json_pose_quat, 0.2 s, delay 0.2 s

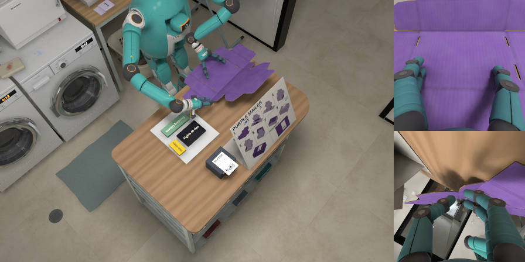R 593 -236 965, 24 83 -51, -86 -7 -51, 14, tips 0 -16 145, 12 15 147, -12 16 147. L 428 2 900, 77 5 -63, 2 -100 -6, 126, tips 0 75 146, 12 -74 147, -12 -74 147. Base. Camera 1315 -1040 2575, -35 34 -87, 74 68 -4
{"right": {"position": [0.593, -0.236, 0.965], "rotation": [0.469, -0.714, 0.495, 0.159], "gripper": 0.014, "thumb": [0.000, -0.016, 0.145], "index": [0.012, 0.015, 0.147], "middle": [-0.012, 0.016, 0.147]}, "left": {"position": [0.428, 0.002, 0.900], "rotation": [0.031, -0.904, 0.006, -0.426], "gripper": 0.126, "thumb": [0.000, 0.075, 0.146], "index": [0.012, -0.074, 0.147], "middle": [-0.012, -0.074, 0.147]}, "base": [0.000, 0.000, 0.000]}

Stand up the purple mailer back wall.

{"right": {"position": [0.653, -0.198, 0.939], "rotation": [0.555, -0.704, 0.425, 0.126], "gripper": 0.000, "thumb": [0.000, -0.008, 0.145], "index": [0.012, 0.008, 0.147], "middle": [-0.012, 0.008, 0.147]}, "left": {"position": [0.428, 0.003, 0.894], "rotation": [0.049, -0.906, 0.016, -0.420], "thumb": [0.000, 0.074, 0.146]}}
